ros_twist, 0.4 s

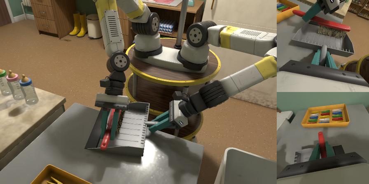R 745 -22 920, 68 19 -71, 27 -96 0, 22. L 600 94 884, 20 -69 -70, -96 -28 0, 22. Camera 1152 246 1475, -74 -30 -60, -40 92 4

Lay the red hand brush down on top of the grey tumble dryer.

right_twist: {linear: {x: 0.001, y: -0.006, z: 0.043}, angular: {x: 0.00, y: 0.00, z: 0.00}}
right_gripper: {position: 0.000}
left_twist: {linear: {x: 0.000, y: 0.000, z: 0.000}, angular: {x: 0.00, y: 0.00, z: 0.00}}
left_gripper: {position: 0.000}
